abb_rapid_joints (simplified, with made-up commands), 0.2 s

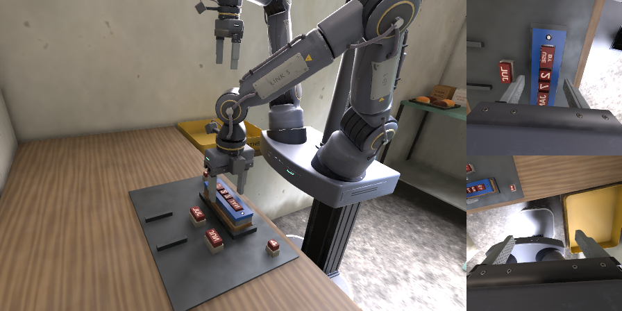R joints -31 5 1 92 -17 93 33, 351 -134 1203, 0 0 -100, 0 -100 0, 110. L joints 0 35 10 104 -34 50 -51, 457 166 927, 0 0 -100, -99 -11 0, 70. Torso joints 536. Camera 690 661 1295, -40 -81 -43, -91 41 7
T_ROB_R: MoveAbsJ [-31.0,5.3,1.0,92.3,-17.0,93.2,32.6], v10, fine, tool0;
T_ROB_R: g_MoveTo 110.0;
T_ROB_L: MoveAbsJ [0.0,34.6,10.4,103.9,-34.3,50.4,-50.9], v10, fine, tool0;
T_ROB_L: g_MoveTo 69.8;
Set_torso [536.4];

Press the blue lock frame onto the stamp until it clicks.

T_ROB_L: MoveAbsJ [-0.3,31.7,11.5,102.9,-32.5,54.2,-52.2], v150, fine, tool0;
